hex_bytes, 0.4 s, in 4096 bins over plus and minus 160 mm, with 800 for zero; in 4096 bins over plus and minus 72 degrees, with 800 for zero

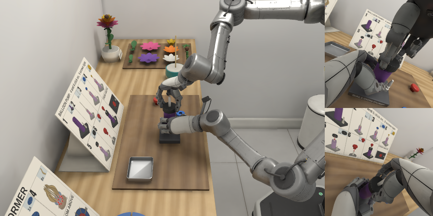R 14 756 1080, 0 100 1, -81 0 59, 48, tips 13 17 134, 26 81 135, 6 82 135, -11 44 67. L 14 826 1083, -32 50 80, 93 0 37, 38, tips 14 -22 134, 26 -75 135, 7 -79 135, -11 -78 131. Base. Camera 906, -1 58 82, 100 2 0

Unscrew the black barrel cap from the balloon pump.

7FD7E88057FE8012EFAD57E576783680D84380C80684281E80080F7C6800800800800800800C58800800800800800800800800800800800800800800800
